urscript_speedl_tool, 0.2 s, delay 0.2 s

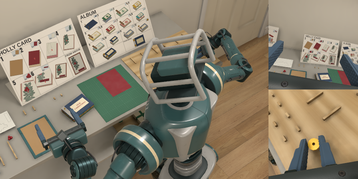R 340 1422 1483, -71 70 -8, -13 -1 99, 21. L -244 961 706, -51 7 85, 86 -1 52, 110. Base. Camera 2287, 1 75 66, 100 -1 0

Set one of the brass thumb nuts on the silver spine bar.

speedl(in_tool([0.150, -0.086, 0.141, 0.14, 0.02, -0.18]), a=5) # right
rq_move(232) # right
speedl(in_tool([0.000, 0.000, 0.000, 0.00, 0.00, 0.00]), a=5) # left
rq_move(0) # left
set_base([0.000, 0.000, 0.00])
